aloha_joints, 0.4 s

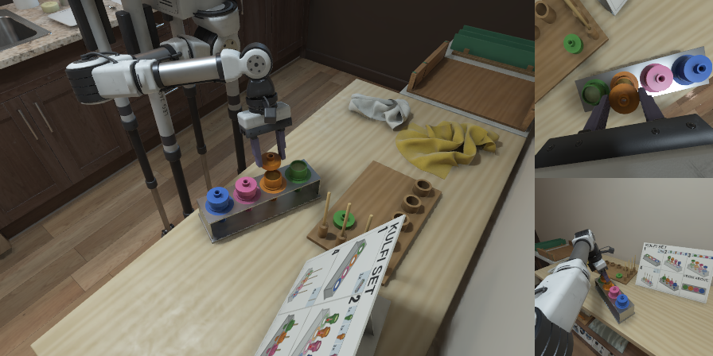R joints 96 95 -75 139 -91 90 67, 575 -165 1005, 27 -13 -96, -41 -91 1, 49. Torso joints 647. Base. Camera 970 -626 1553, -46 53 -71, 76 65 -2
[1.681, 1.666, -1.301, 2.418, -1.585, 1.567, 1.167, 0.45, 0.647, 0.000, 0.000, 0.000]

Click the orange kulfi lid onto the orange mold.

[1.669, 1.649, -1.353, 2.395, -1.636, 1.547, 1.152, 0.36, 0.647, 0.000, 0.000, 0.000]
